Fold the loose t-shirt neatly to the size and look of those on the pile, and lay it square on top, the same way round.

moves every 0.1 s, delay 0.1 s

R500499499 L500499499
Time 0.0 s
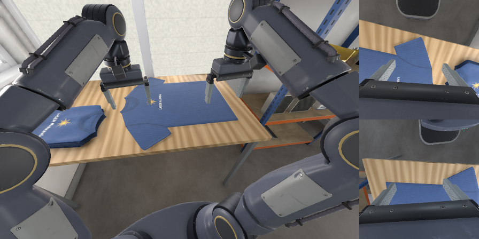C544 R537566343500600500404500472110e567539278 L457572342500600500404500472110e436541272 E484544

R500498499 L500498499
R500495499e500495500 L500495499e500495500
R499490499e500490500 L499490499e499490500
R499485498e500485500 L499485498e499485499
R500481499e500482500 L500481498e500482500
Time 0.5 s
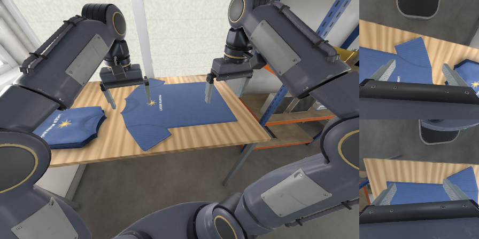C544 R537566343500600500404500472110e567540278 L457572342500600500404500472110e436542272 E484544

R500477499e499479501 L500477499e501480501
R500473499e499478502 L500473499e502479503
R499475498e499479502 L500475499e501480502
R500478499e500479501 L500478499e500479501
R499477499e499479501 L499478499e500479500
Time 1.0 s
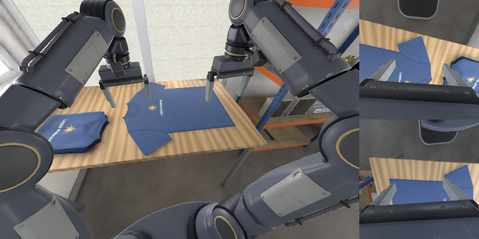C544 R537564343500600500404500472110e567540279 L457570342500600500404500472110e437543273 E484544

R499479499e500479500 L499479499e500479500
R499479499e500479500 L500479499e500479500
R500478499e500479500 L500479499e500479500
R500477498e500479500 L500477499e500479500
R500479498e500479500 L500479498e500479500
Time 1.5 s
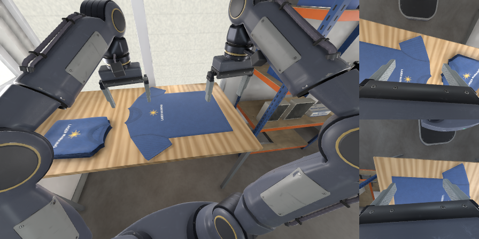C544 R537564343500600500404500472110e567540279 L457570342500600500404500472110e437543273 E484544

R500478499e500479500 L500478498e500479500
R499479499e500479500 L499479499e500479500
R499479499e500479500 L499479499e500480500
R500478499e499479500 L500478499e500479501
R500477498e500479500 L500477498e500479501
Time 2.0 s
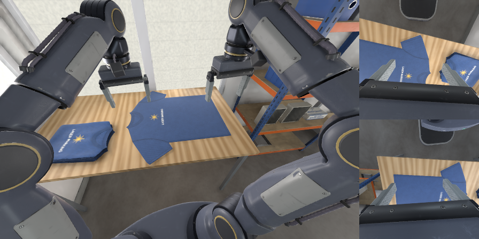C544 R537564343500600500404500472110e567540279 L457570342500600500404500472110e437543273 E484544

R500478498e500479500 L499478499e500479500
R500479499e500479500 L499479499e500479500
R499479499e500479501 L500479499e500479500
R499478499e500478501 L500478498e500478500
R500478498e500478500 L500478498e500478500
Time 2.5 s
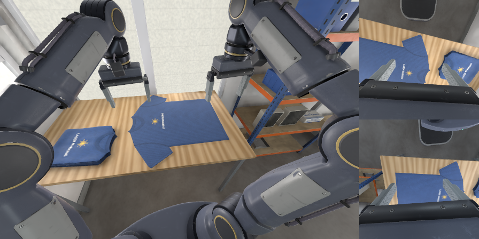C544 R537564343500600500404500472110e567540279 L457570342500600500404500472110e437543273 E484544

R500478498e500479500 L500478498e500479500
R500479499e500479500 L500479499e500480500
R499481499e500479500 L499481499e499479499
R499485499e501479498 L499486499e498479498
R500490498e501486498 L500490498e498486498
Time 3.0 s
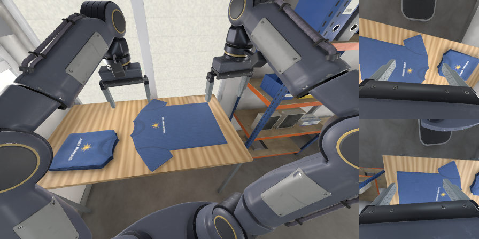C544 R537565343500600500404500472110e567540279 L457571342500600500404500472110e437543273 E484544

R500495498 L500495498e500495500
hold
hold
hold
hold
B505496497
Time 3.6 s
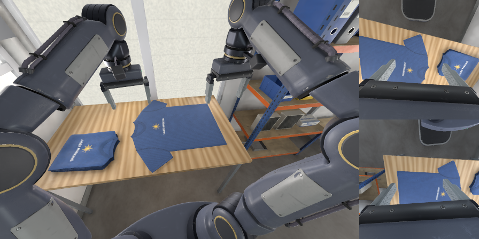C544 R537566343500600500404500472110e567539278 L457572342500600500404500472110e436541272 E484544

B515488490
B527477482
B536469476
B542464472
B543463471
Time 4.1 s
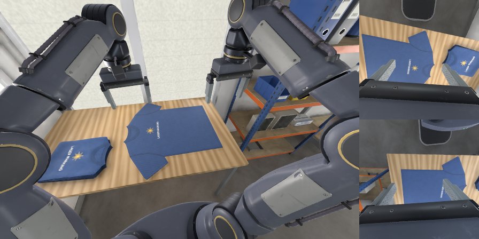C544 R537565343500600500404500472110e568539279 L457572343500600500404500472110e437541273 E484544

B539466474
B532472478
B524479483
B512490492
hold
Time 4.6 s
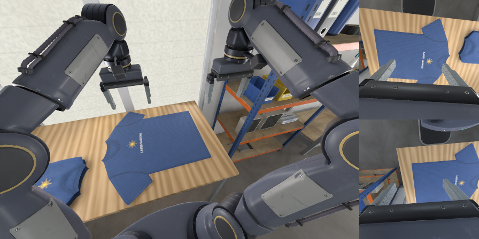C545 R537566342500600499404500472110e567539277 L457572342500600499404500472110e435541271 E484544

hold
hold
hold
hold
hold
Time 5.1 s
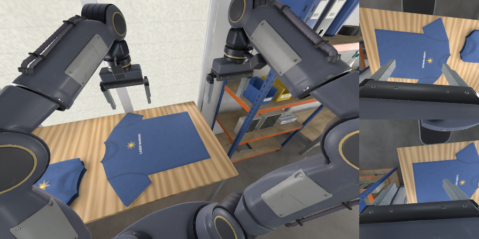C544 R537566343500600500404500472110e567539278 L457572342500600500404500472110e436541272 E484544

hold
hold
E511507
E534521
E556535
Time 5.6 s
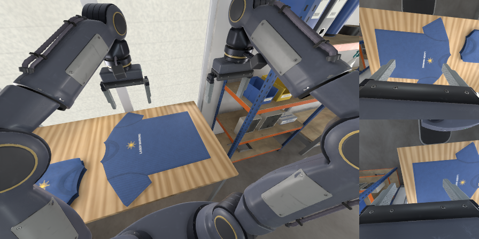C545 R538565343500600500404500473110e568539278 L458572343500600500404500473110e437541273 E484545

E564540
E549531
hold
hold
hold
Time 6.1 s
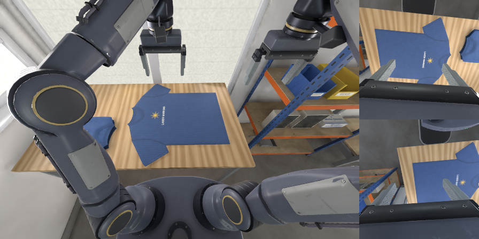C554 R565563331500600500400500499110e577536260 L487569351500600500400500499110e449538289 E499554

hold
hold
hold
R500502500500499500500 L497502499500501500500
R500505502500497500497 L495505500500502500497
R500509504500496500500 L491507501500504500500
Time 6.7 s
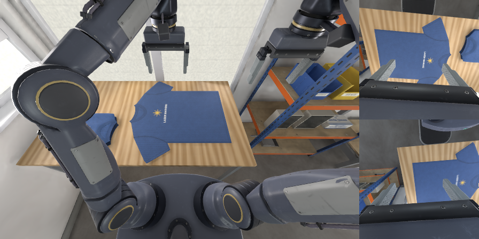C554 R566563330500600500400500499110e578536260 L488569352500600500400500501110e449538290 E500554

R501512505500495500500 L489510501501505500495
R502516506500493500497 L486513501500506500500
R502518507501491500493 L484516502500507500496
R502522510501490500500 L481520503500509500500
R503526511500489500495 L479523503500511500496
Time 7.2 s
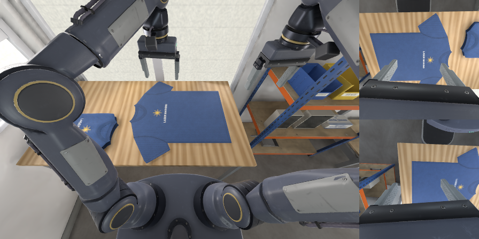C554 R567572334500600500401500486100e578536260 L482577353500600500401500512101e444538288 E500554

R504530512500487499500 L476526503500512500500
R504532513501486500496 L475529504500513500495
R503533513501486500500 L475530504501513500500
R504535513500485500495 L474531504501514500496
R504536513500485500500 L474532503500514500500
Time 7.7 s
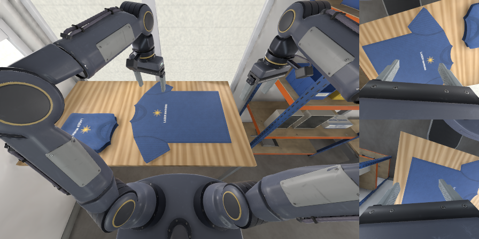C554 R570589342500600500408500462086e577536263 L469592356500600500406500535088e436537285 E500554

R504535513500486500496 L476533504500514500496
R504535513501486500500 L477532504500514500500
R504535512501485500496 L476532503500514500495
R503535511500486500500 L477532503500514500500
R503535510500486500496 L478533503500514500496
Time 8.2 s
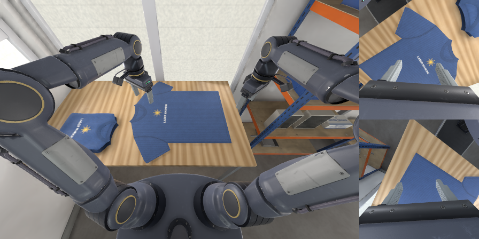C554 R572609349500600500422500438078e577537271 L456610358500600500419500558079e431538285 E500554

R503536510501486500500 L479534504501514500500
R503535510501486500496 L479534503501514500497
R503536510500486500500 L480534503500515500500
R503536510500486499496 L480534503500514500496
R503536509501485499500 L481534503500514500500
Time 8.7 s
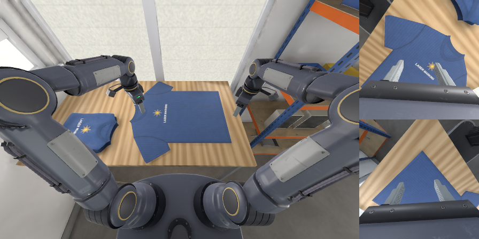C554 R574629355500600499441499419066e578540281 L445629361500600500438501578068e427541289 E500554

R503535508501486500497 L482534502500514500496
R503536507500486500500 L482534502501514500500
R503537508500485500496 L481536503501515500496
R502535509501484500500 L482534503500516500500
R503536508501483500496 L482535503500517500496
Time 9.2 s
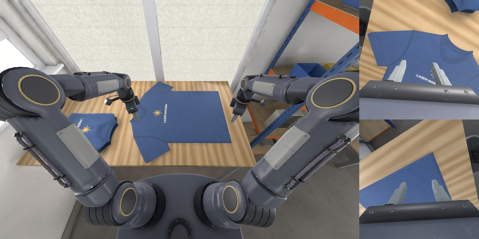C554 R575649360500600500466500406059e580546294 L435649363501600500461500592060e423546297 E500554

R503536508500483500500 L481536503501518501500
R503537507500484500500 L481537503501519501497
R502537506500486500500 L484537502500517500500
R501535505501488500497 L488535502500513500500
R501533503501492500500 L491533501500509500500
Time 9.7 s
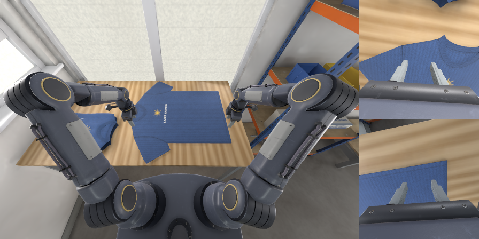C554 R577669364500600499494499400052e583556306 L426669364500600500492500600053e417556306 E500554

R501530501501496500500 L495530500501506500500
R501526499500498500500 L498527499
R500522499 L500523499
R500518499 L500520499
R500514499 L499516499
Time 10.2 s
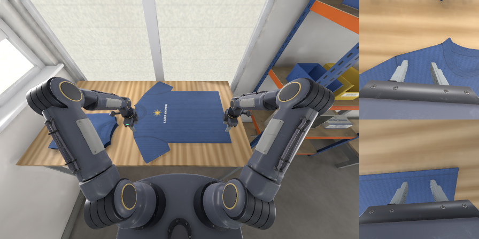C555 R577684365500600500501500400052e584565314 L424684365500600500500500600053e415565314 E500554

R500511499 L500511499
R500508499 L500507500
L500504499
hold
L500499499
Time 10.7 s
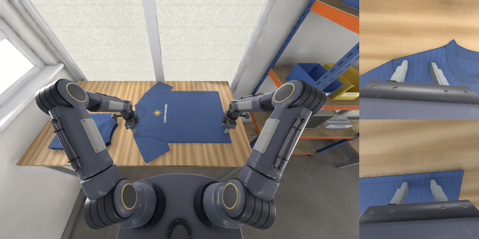C555 R577689365500600500501500400052e584569317 L424689365500600500500500600053e415568317 E500554

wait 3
R500499499
L500498498
R500499498
hold
R500499499
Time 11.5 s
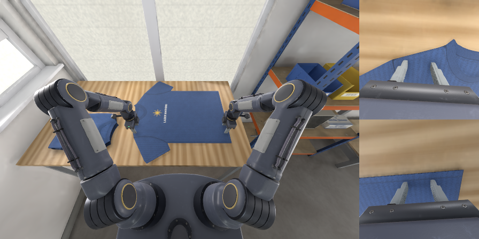C554 R577688365500600500501500400052e584568316 L424688364500600500500500600053e415568316 E500554

hold
R500501499 L500501499
R500504499 L500504499
R500505499 L500506499
R500505500 L500505500
R500505499 L500504500500500500497
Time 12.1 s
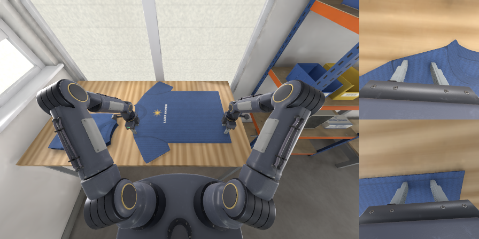C554 R577690365500600500501500400052e584569317 L424690364500600500500500600053e415569317 E500554

R500505499 L500504499
R500504499
R500503499 L500503499500500500496
hold
hold
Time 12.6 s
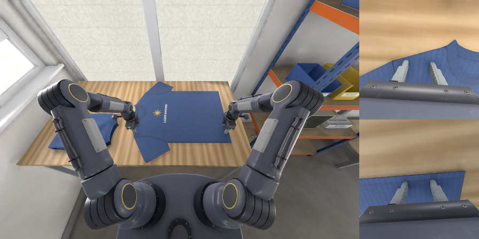C554 R577690365500600500501500400052e584570318 L424690365500600500500500600050e415569318 E500554

R500502499
L500502499
R500502499500500500494 L500502499499500500497
hold
R500503499 L500503498500500500500
hold
R500502499500500500495 L500502498500500500495
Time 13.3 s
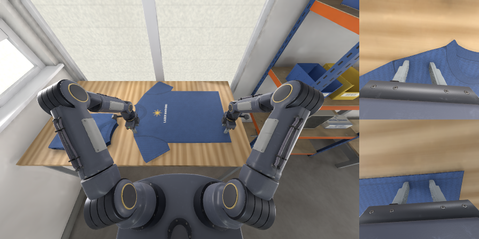C554 R577690365500600500501500400047e585570318 L424690365500600500500500600047e415570318 E500554

hold
R500503498 L500503498
hold
R500502498500500500494 L500502498499500500494
hold
R500503498 L500503498
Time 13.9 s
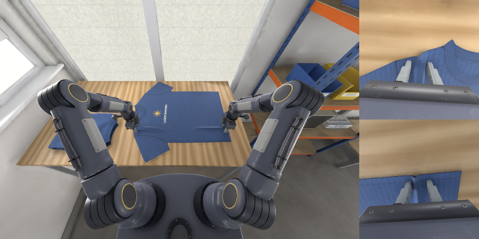C554 R577690365500600500501500400037e585570318 L424690365500600500500500600037e415570318 E500554

hold
R500503498500500500495 L500503498500500500495
hold
hold
hold
R500502499499500500494 L500502498499500500494
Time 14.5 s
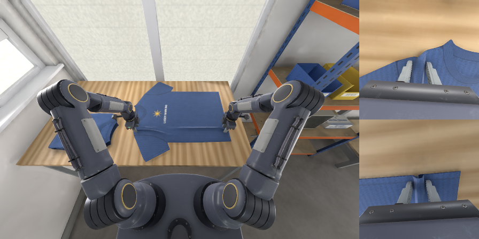C554 R577690365500600501501501400032e585569318 L424690365500600500500500600032e415570318 E500554

hold
R500503498 L500503498
hold
R500503498500500500495 L500503497500500500495
hold
